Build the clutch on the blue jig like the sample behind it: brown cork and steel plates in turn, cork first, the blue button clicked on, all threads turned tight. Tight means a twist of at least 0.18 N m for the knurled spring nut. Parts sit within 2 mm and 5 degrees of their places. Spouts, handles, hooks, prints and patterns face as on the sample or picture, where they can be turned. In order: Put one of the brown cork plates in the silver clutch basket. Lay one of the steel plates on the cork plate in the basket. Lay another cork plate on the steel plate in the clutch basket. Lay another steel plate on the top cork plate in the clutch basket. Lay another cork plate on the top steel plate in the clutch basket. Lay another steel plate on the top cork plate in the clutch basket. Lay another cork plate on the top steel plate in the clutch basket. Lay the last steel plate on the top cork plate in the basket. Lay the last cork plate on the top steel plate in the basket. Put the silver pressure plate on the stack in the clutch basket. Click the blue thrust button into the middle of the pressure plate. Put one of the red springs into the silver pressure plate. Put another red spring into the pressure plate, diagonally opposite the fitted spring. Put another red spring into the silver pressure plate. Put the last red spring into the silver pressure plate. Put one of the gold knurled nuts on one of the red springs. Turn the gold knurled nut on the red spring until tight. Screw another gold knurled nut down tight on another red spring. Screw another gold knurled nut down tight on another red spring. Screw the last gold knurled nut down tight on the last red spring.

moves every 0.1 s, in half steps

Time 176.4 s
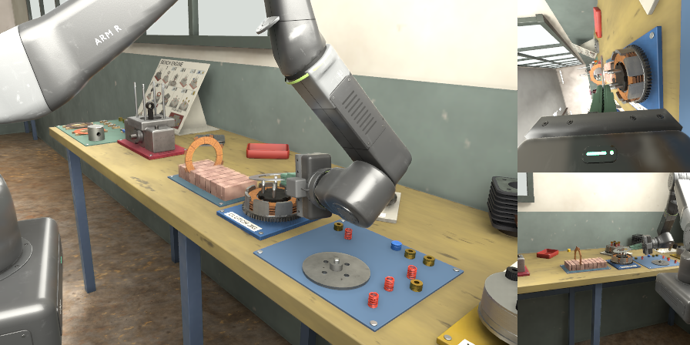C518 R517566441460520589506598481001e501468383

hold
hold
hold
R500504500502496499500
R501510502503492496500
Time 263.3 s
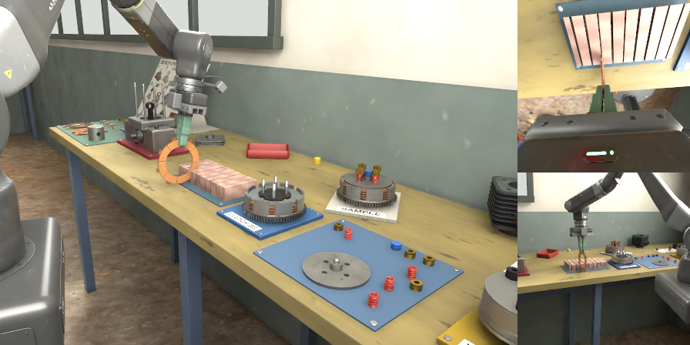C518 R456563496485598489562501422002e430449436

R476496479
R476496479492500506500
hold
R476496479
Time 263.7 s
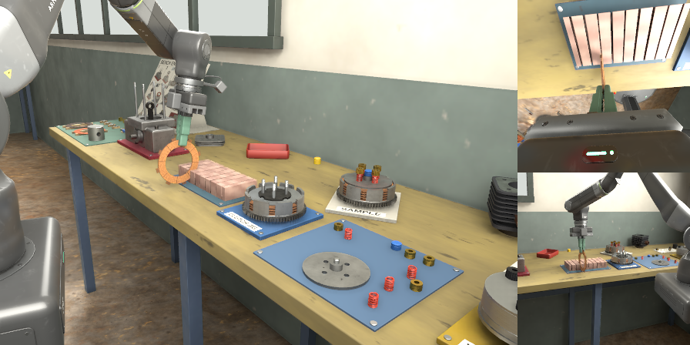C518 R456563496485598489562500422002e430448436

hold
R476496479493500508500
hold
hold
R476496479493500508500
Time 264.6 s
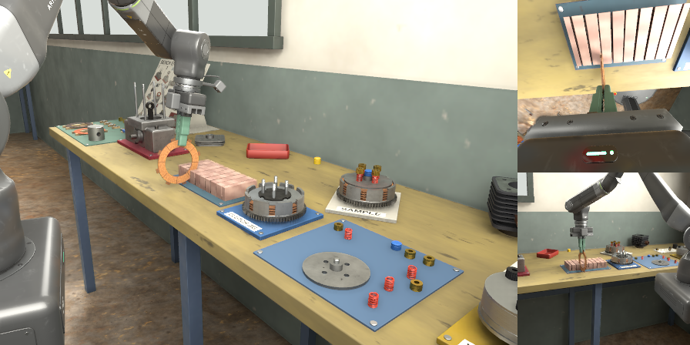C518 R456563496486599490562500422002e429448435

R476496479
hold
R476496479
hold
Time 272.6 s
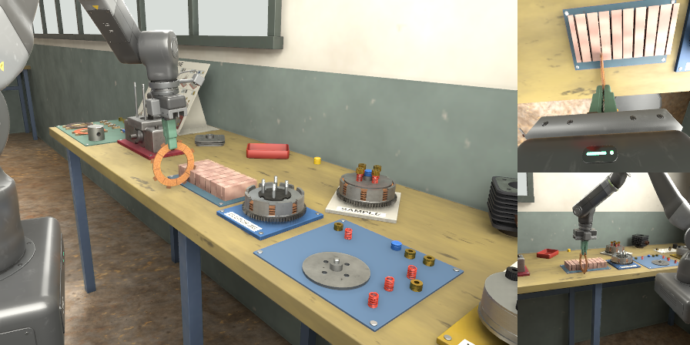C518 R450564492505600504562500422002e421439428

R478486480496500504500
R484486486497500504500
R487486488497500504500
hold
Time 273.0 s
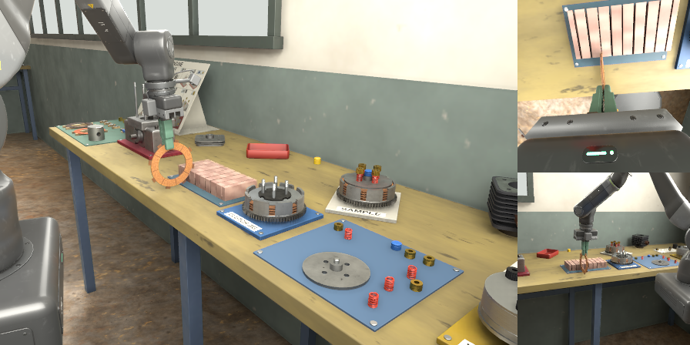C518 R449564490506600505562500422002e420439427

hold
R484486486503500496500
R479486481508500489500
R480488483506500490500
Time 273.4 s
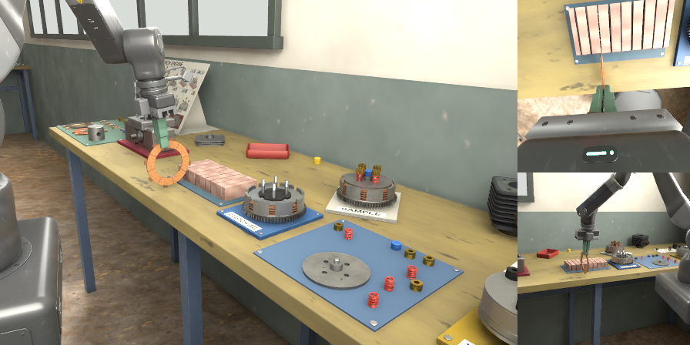C518 R446562488511599509562500422002e418437425

R494498496504500494500
R500502500503500496500
R498500496504500496500
hold
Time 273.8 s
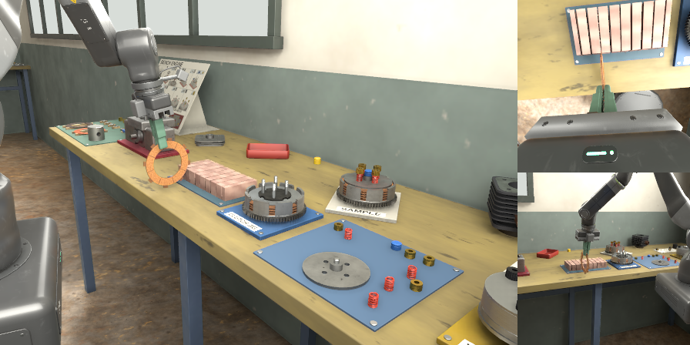C518 R446563488514598511562500422002e416436424

R496498497503500496500
R498498496503500496500
R497498495504500496500
hold
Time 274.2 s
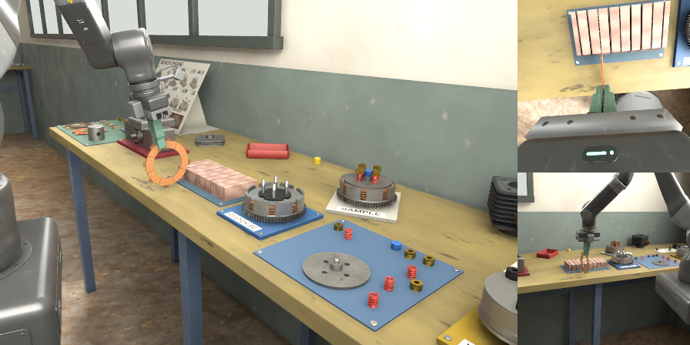C518 R445563487517598513562500422002e415436424

R496496497503500496500
hold
hold
R501498497
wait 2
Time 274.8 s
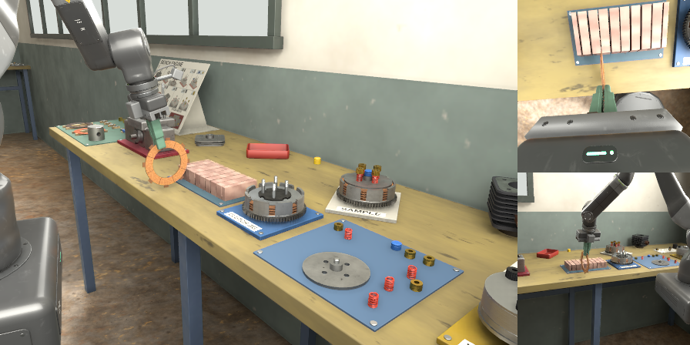C518 R445563487518597514562500422002e415435423

hold
R497478495
R498456492501500502500
R512438485508500507500
R530436476515502512500
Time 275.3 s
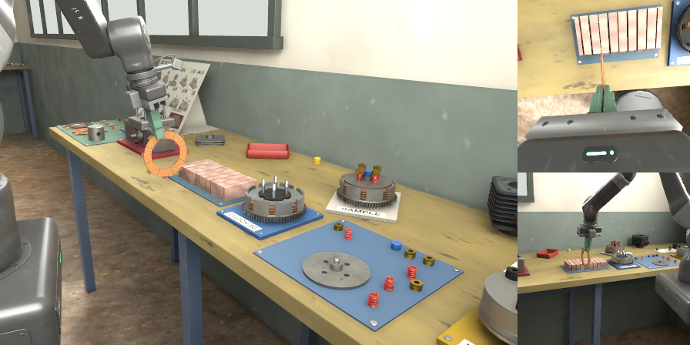C518 R446555486516597516562503422002e415431417

R547464465522502518500
R558496459528504520500
R564512459531504520500
R565514456530504523500
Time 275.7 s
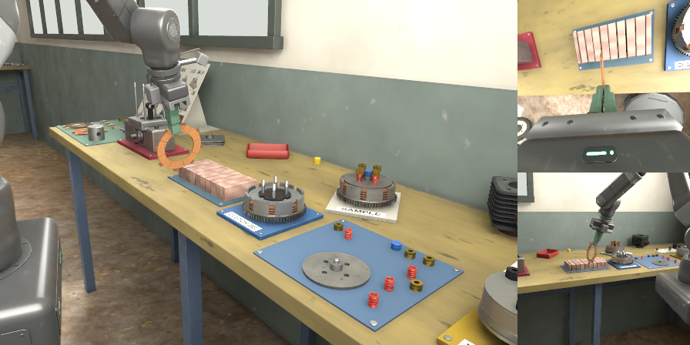C518 R458552478502594535558527423002e424426407

R565514456530504523500
R565514456530502523500
R563512457531502522500
R564510459531502522500
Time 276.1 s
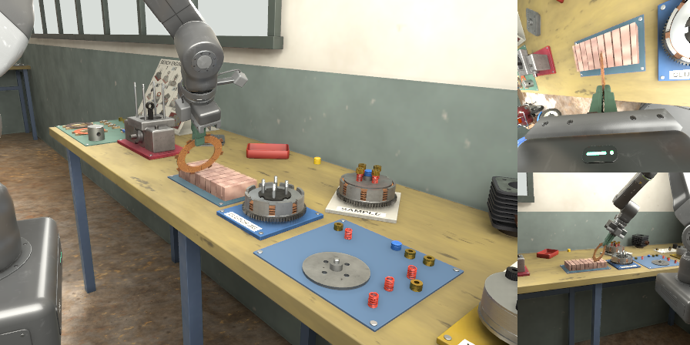C518 R472555469488583555549553431002e441428402

R564510459531502522500
R563510457531502522500
R565508456531504522500
R564508454531504522500
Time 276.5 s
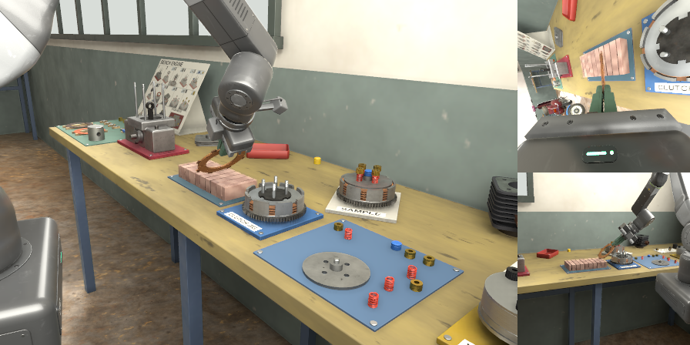C518 R487558460477565572536575444002e462435397

R564510454531502522500
R564510454531502522500
R567508455531504522500
R567508455530504523500
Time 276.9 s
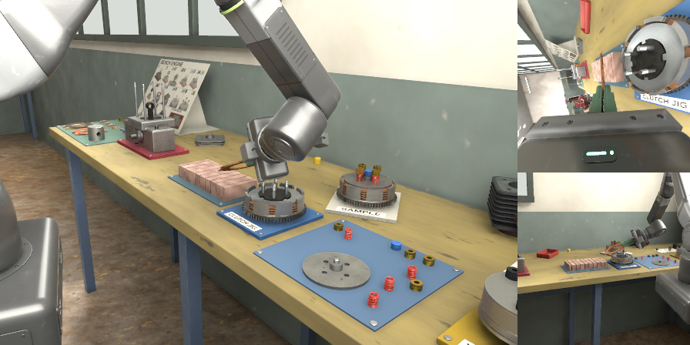C518 R499560452470545584523589461002e483448390

R564508454530504523500
R561510456529504521500
R543520469521502514500
R523528484511500508500
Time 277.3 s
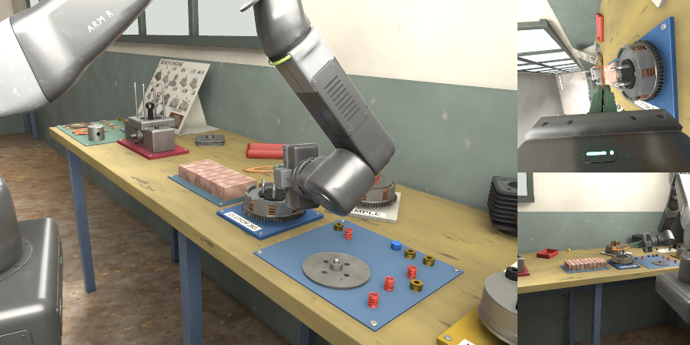C518 R514563442467520592506598481002e498464382

R506520495
R499506498502502499500
hold
R498498501500500500500
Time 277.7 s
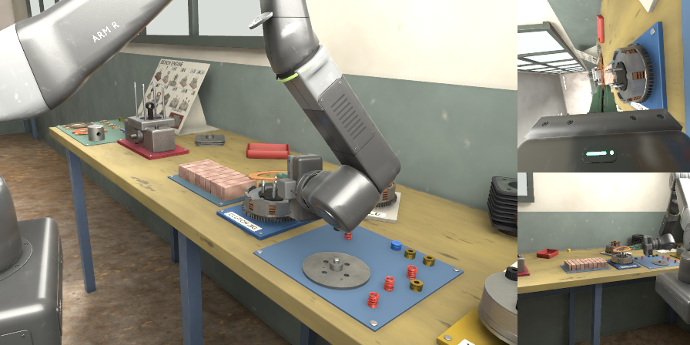C518 R515566441467518593505598483002e500467381

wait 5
R498498501
hold
hold
R498498501
hold
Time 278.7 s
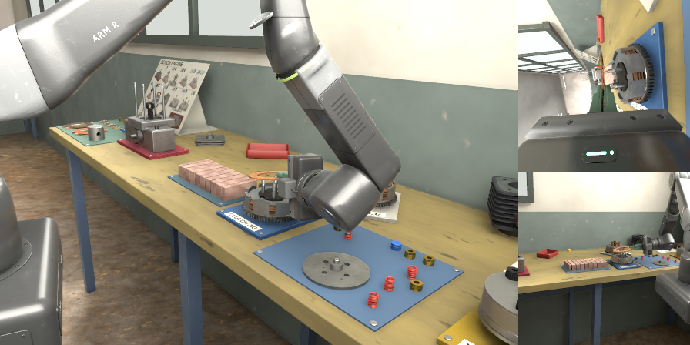C518 R515566442467518593505598483002e500467382

R498502501
R498514501
R498528501
R499532498
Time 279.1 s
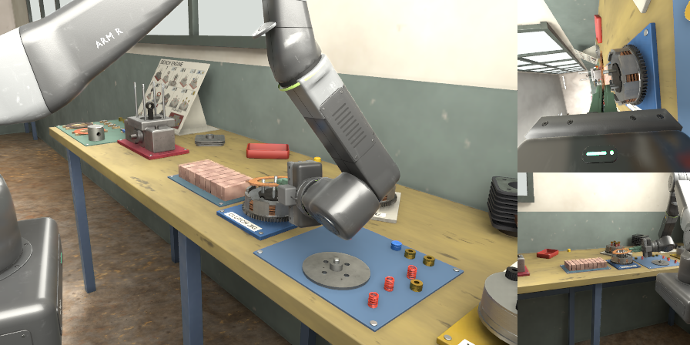C518 R515569442467518593505598483002e502470382

R497528499
R497516499
R498508501500500500510
R500502500500500500507
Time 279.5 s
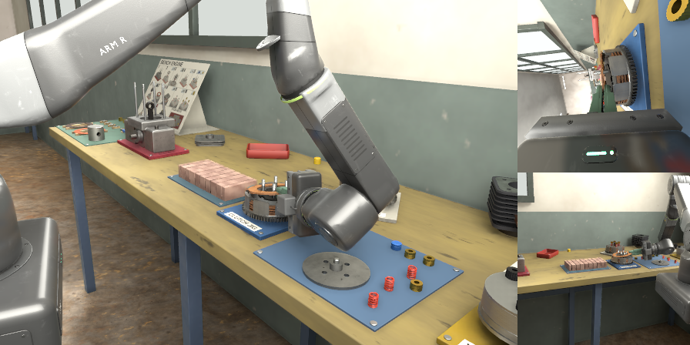C518 R515574442466518593505598483002e504473383

hold
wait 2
R497498499
hold
hold
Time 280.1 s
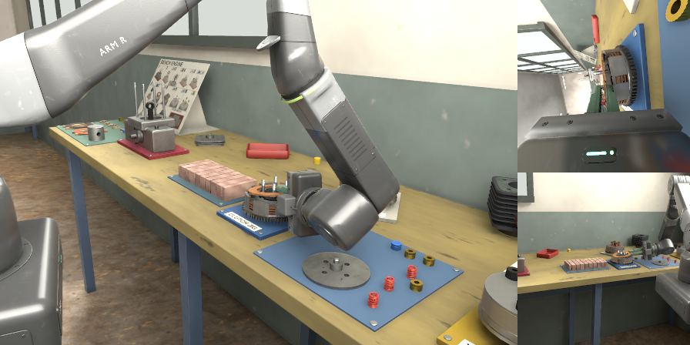C518 R515573442467518593505598483008e504474383

hold
R503496487
R507492474
R509484469
R508480471499498498528
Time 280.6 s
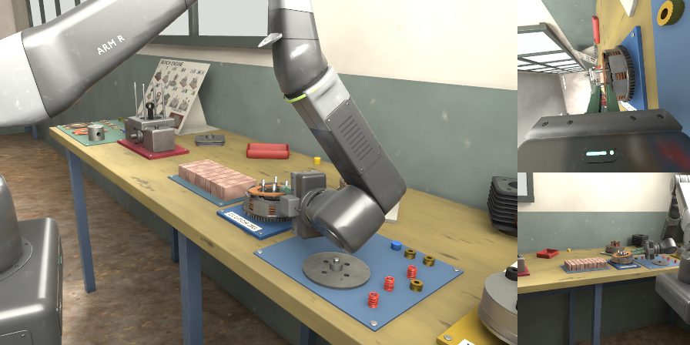C518 R517572437467518593505598483008e504472379

R506482472493492490500
R509488473485488483500
R509496473480484479500
R506504472479482477500
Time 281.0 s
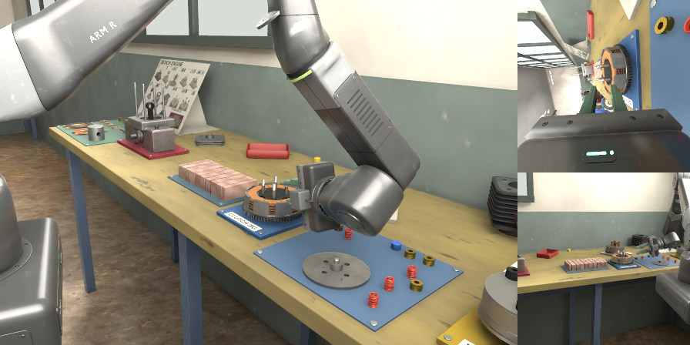C518 R519569431462530588517595475036e501466377

R508506471478480475500
R507506470478480475500
R509506469478482475500
R509506469479482477500
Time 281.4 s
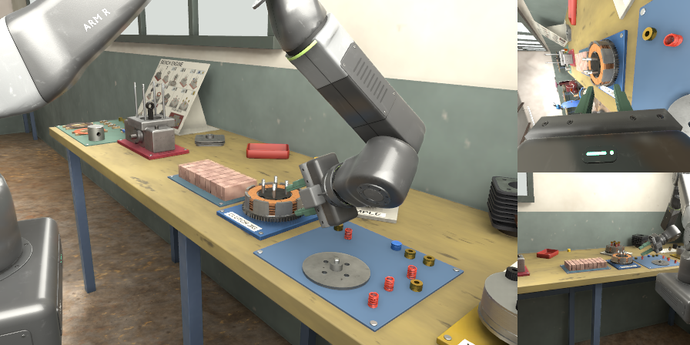C518 R521571425458550576538585465036e497461378

R510506470478482478500
R510506470477482476500
R510506470478482475500
R511506468478480475500
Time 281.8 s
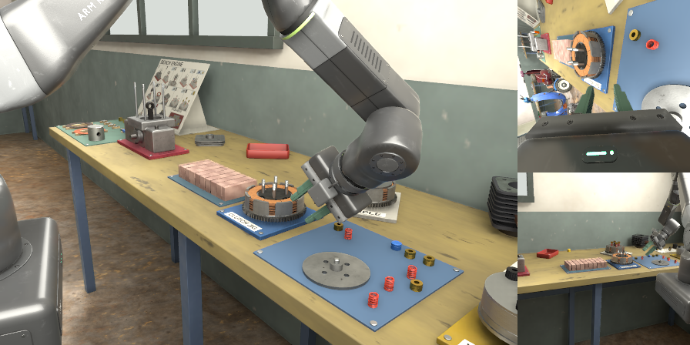C518 R524572419459566562555573459036e493456380

R512506467478480475500
R511506468478482475500
R511504470478482475500
R513504469478482478500
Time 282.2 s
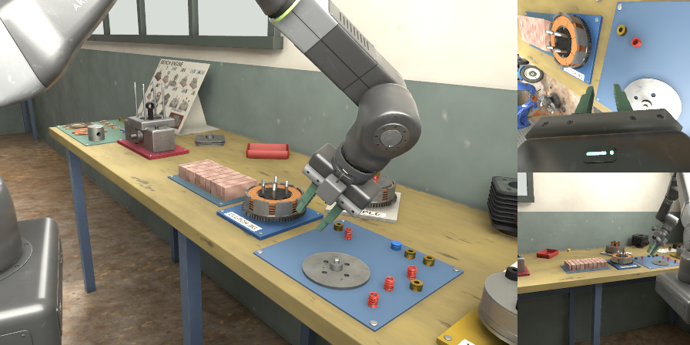C518 R527574411466584543575552459036e488451383

R515504468478482478500
R514504466478482475500
R512502467478482475500
R513502469478482475500
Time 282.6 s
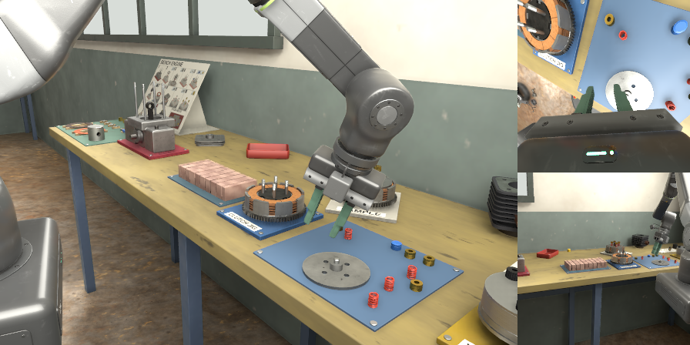C518 R530575404477594525588531463036e484448385

R515502468478482475500
R515502468477482476500
R515502468477482476500
R514506470480482479500
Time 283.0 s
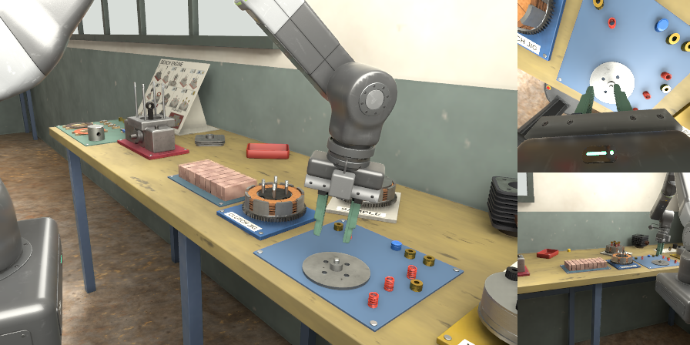C518 R534576397493600507596509472036e480445387

R510518479487488484500
R504530491494494492500
R501524497
R499508498499500498500
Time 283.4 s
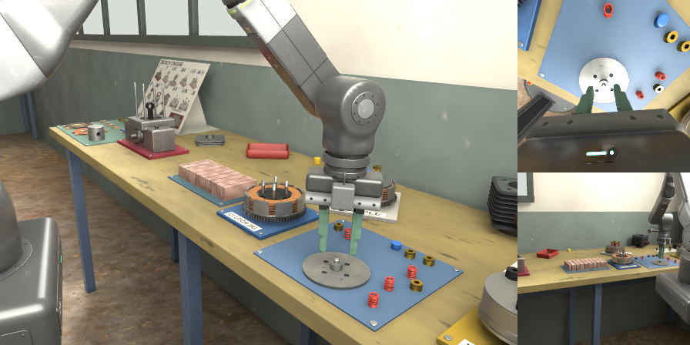C518 R536581394499600500598501478036e482447389

hold
R497498499
hold
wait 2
R497512499
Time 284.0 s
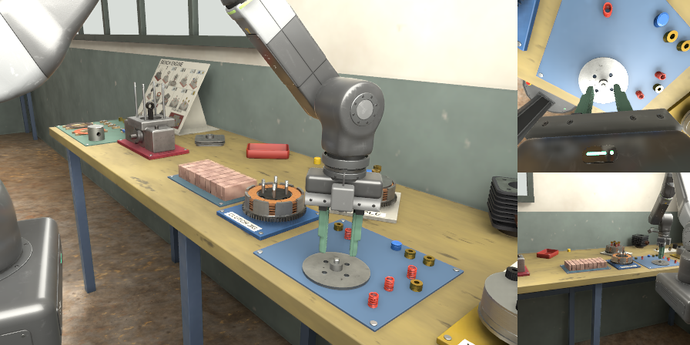C518 R536581394500600500598500478036e482447389

R498526501
R498532501
R498528501
R497516499
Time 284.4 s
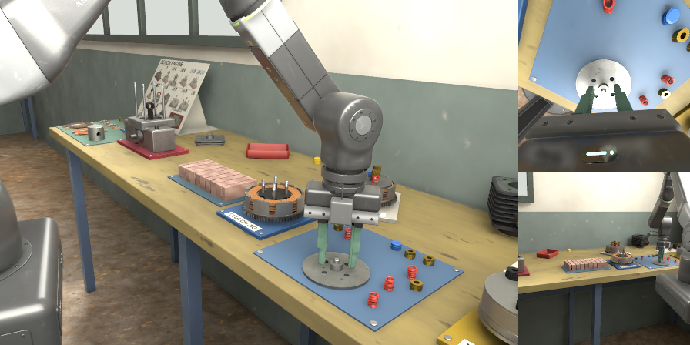C518 R536587394500600500598500478036e485451391

R497506499
hold
R498500501
R498500501500500500464
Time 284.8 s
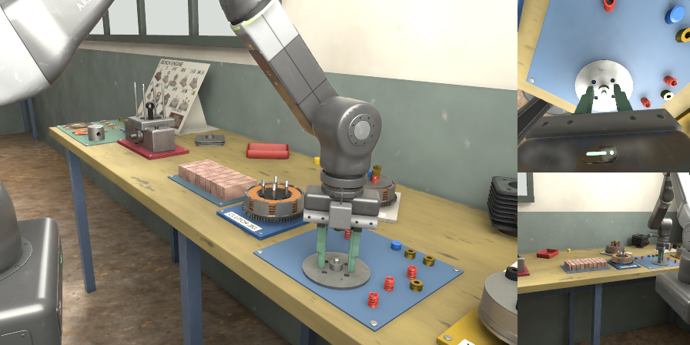C518 R536588395500600500598500478036e485451391

hold
hold
hold
hold
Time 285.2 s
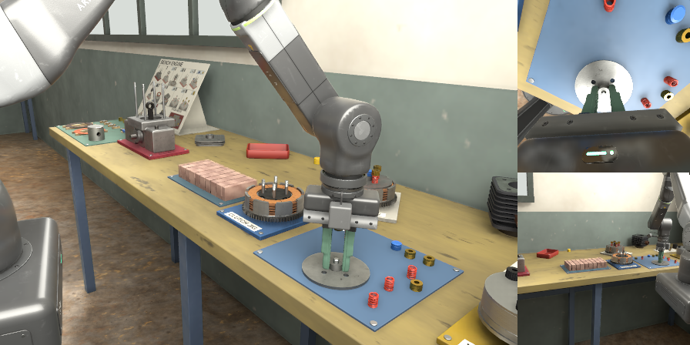C518 R536588395500600500598500478020e485451391

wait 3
R499480498
R497460504500502500500
R488450529500510500500
R476450559500520500500
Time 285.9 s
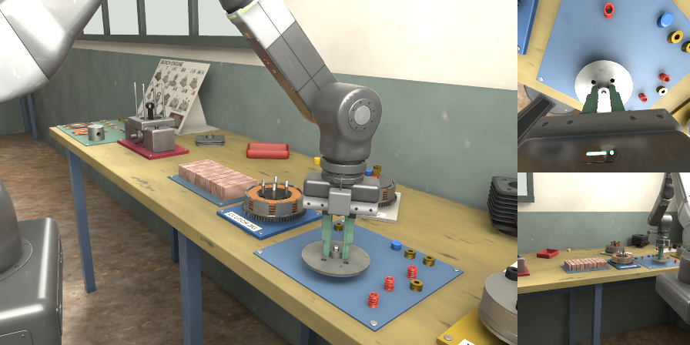C518 R535582397500600500597500475020e481447391

R466454580500526500500
R464460588500528500500
R463466591500530500500
R464466592500532500500
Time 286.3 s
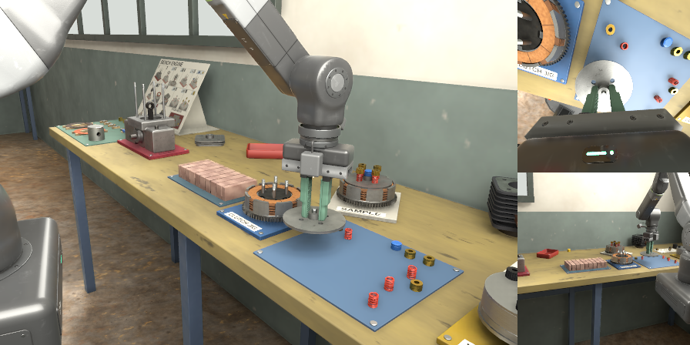C518 R527573415500600500589500455020e471442399

R464466592500532500500
R463466591500530500500
R463466591502530499500
R463468591503532501500
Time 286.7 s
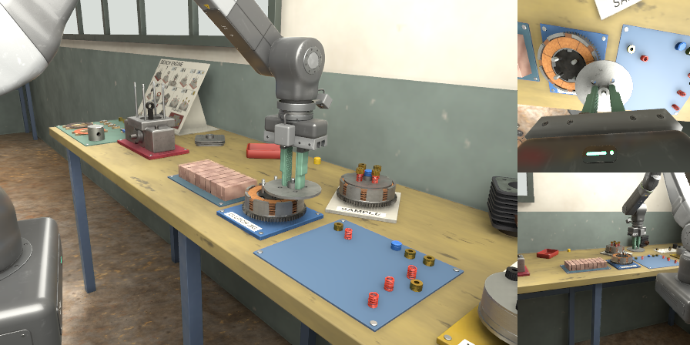C518 R519566435500600499576499436020e462440406

R464472588501530502500
R466482580500528500500
R478506549502518499500
R491526518
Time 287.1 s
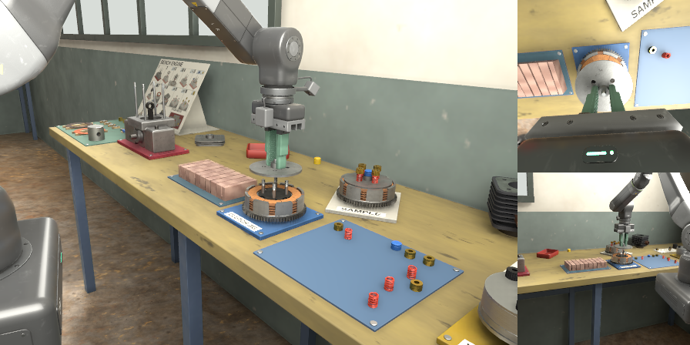C518 R513563452500600499563499422020e457441413

R500522500
R501506497500500500500
R498498496
hold
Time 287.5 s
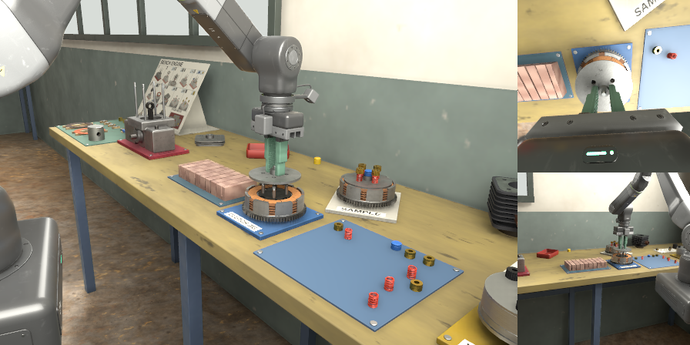C518 R513567452500600500562500422020e458443414

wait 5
R500498496
hold
hold
R499496498
hold
R499498498
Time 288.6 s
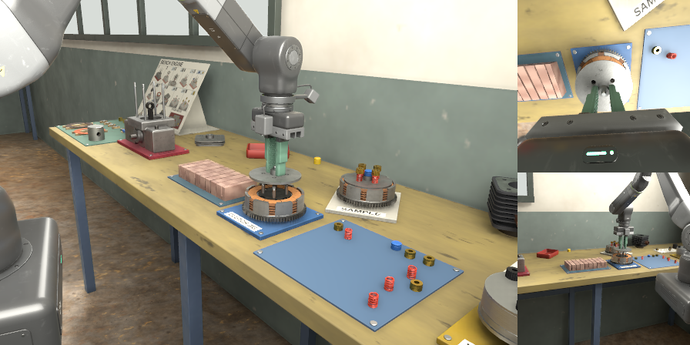C518 R513567451500600500562500422020e458443414

R499504498
R499510498
R499512498
R499510498
